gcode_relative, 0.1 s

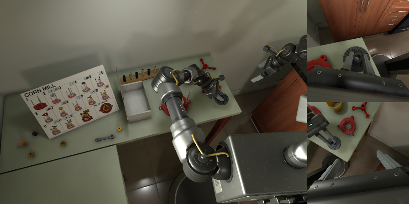R 584 -200 233, 20 28 -94, 81 -58 0, 110. L 527 -33 87, -23 -73 -65, -95 30 0, 27. Base. Camera -82 440 1128, 49 -5 -87, -7 -100 2

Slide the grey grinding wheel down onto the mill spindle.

T2 G91 G1 X0.2 Y16.2 Z14.0 A0.0 B0.0 C0.0 S17.0
